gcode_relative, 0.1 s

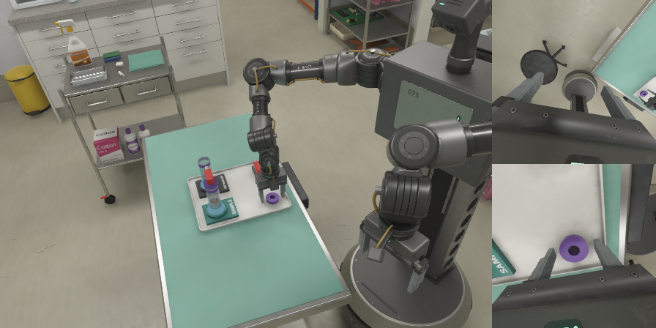R 409 -392 26, -1 0 -100, -93 36 0, 72. L 590 228 437, 0 0 -100, 0 -100 0, 110. Base. Camera 1049 476 1154, -40 -64 -66, -80 59 -9

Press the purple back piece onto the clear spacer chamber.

T1 G91 G1 X0.0 Y0.0 Z0.0 A0.0 B0.0 C0.0 S32.1
